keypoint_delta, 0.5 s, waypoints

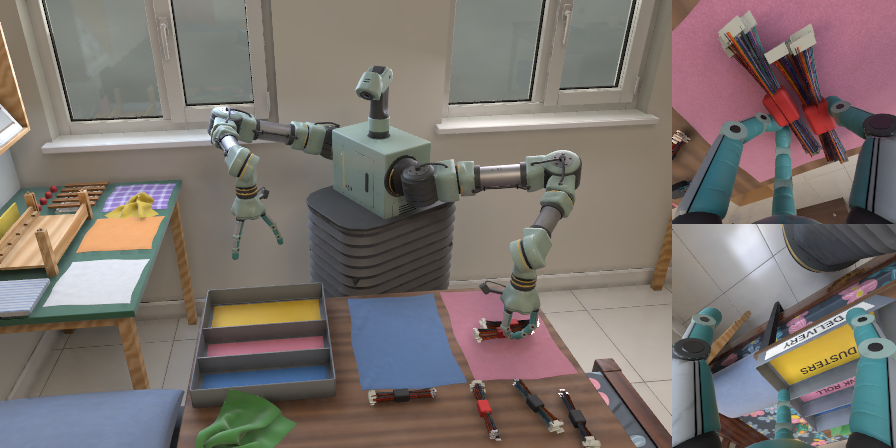R -258 809 1430, 0 100 0, 57 0 -82, 142, tips 0 -82 147, 71 41 147, -71 41 147. L 444 939 1161, 0 100 0, -9 0 100, 32, tips 0 56 146, 9 -4 144, -5 -4 145. Base. Camera 973, -1 47 88, 100 2 0

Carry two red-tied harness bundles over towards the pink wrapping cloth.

R500501500500499500500499500 L501515501502500484499500514t500478498i496510496m504515493 B500500500
